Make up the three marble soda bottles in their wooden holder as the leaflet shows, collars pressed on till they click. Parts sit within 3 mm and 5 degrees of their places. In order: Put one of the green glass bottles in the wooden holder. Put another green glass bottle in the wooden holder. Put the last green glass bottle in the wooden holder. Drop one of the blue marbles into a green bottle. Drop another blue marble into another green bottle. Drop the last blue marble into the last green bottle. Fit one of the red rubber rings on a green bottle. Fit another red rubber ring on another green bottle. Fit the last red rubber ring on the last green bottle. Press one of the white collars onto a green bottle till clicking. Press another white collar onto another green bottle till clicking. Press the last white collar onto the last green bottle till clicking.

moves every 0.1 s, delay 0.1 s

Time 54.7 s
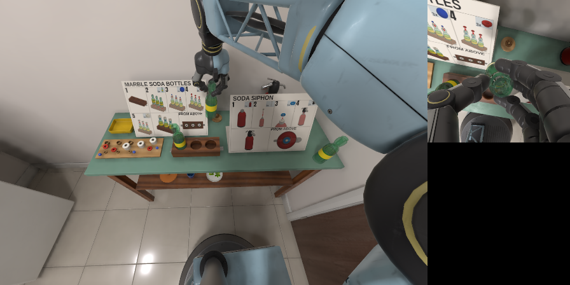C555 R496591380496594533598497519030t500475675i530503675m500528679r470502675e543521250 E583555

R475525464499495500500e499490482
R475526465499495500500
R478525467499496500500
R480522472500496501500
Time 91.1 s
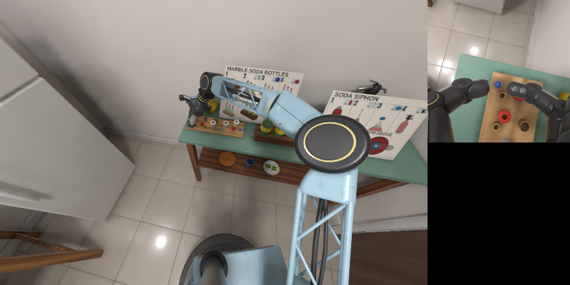C555 R465652393451587507500492600024t500475658i530621660m500522660r470624657e561571294 E583555

R498511503500494500500
R498511501i500503497
R499507499500499500500i500505496
hold
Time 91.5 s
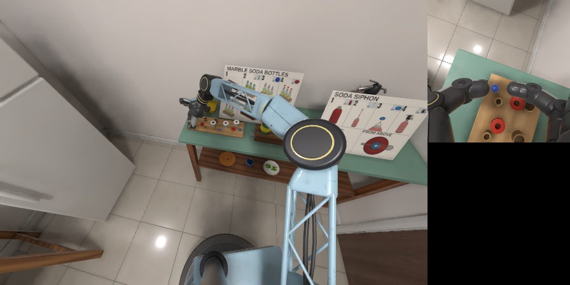C555 R464656394451587503492492599024t500475658i530621660m500522660r470624657e560576296 E583555

R500500500i500503497
hold
hold
R501502499
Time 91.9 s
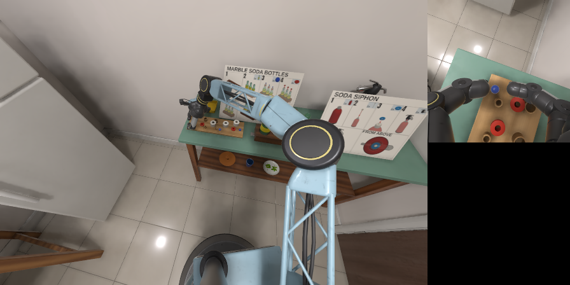C555 R464657394451587503492493599024t500475658i530625657m500522660r470624657e559576297 E583555

R501504499
R501505500
R501505500
R501505499
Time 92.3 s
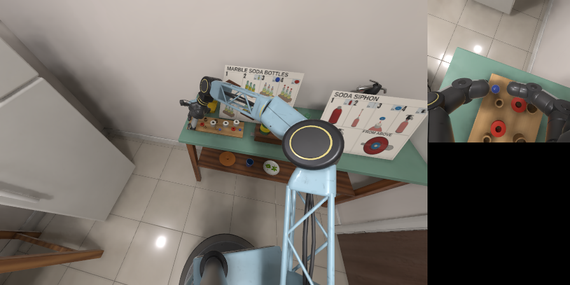C555 R464658394451587503492493599024t500475658i530625656m500522660r470624657e560577297 E583555

R500506499
R500506500
R501505500
R501505500
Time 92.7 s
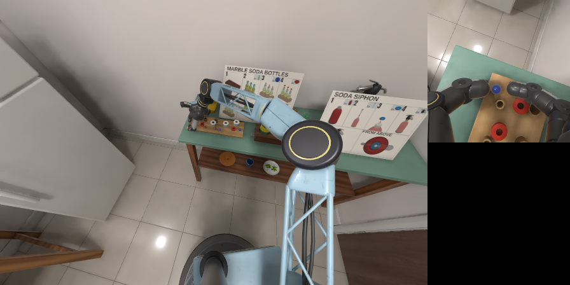C555 R464661394451587503492493599024t500475658i530625656m500522660r470624657e560578297 E583555

R500505500
R500505500e502504501
R500505499e503504501
R501505499e502503501
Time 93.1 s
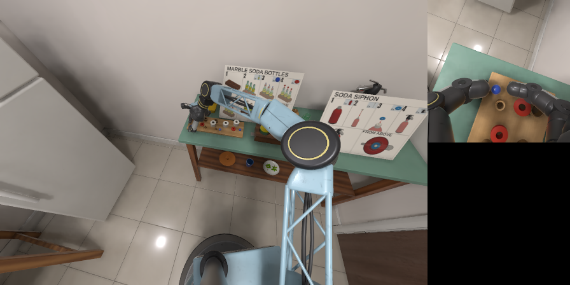C555 R464664394451587503492493599024t500475658i530625656m500522660r470624657e561579298 E583555

R500505500e500503501
R500505500e500503501
R500505500e501502500
R500499500t500500501
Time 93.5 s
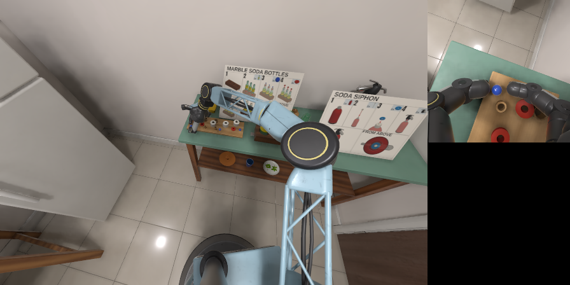C555 R464666394451587503492493599023t500475657i530625656m500522660r470624657e561580298 E583555

hold
hold
hold
hold
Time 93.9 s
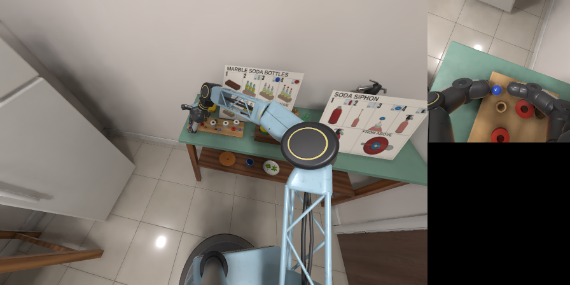C555 R464665394451587503492493599023t500475658i530625656m500522660r470624657e561580298 E583555

hold
Rt500503500m500497500
R501500500501500499500t500505500m500495500
Rm500495500
R500500499t500504500m500495500
Rt500503500m500495500
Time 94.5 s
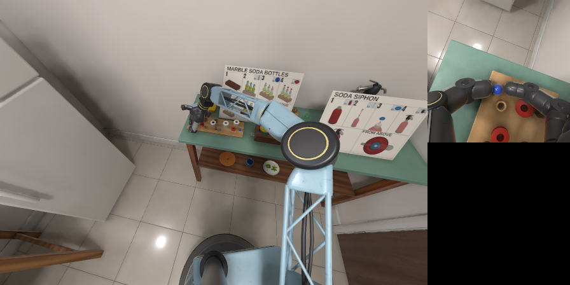C555 R464665394452587503492492599013t500480657i530625656m500517660r470624657e561579298 E583555

Rt500503500m500495500
Rt500499500m500499499
Rt500500499i500496503m500497498r500499501
Rt500501499i500493506m500496497r500494505
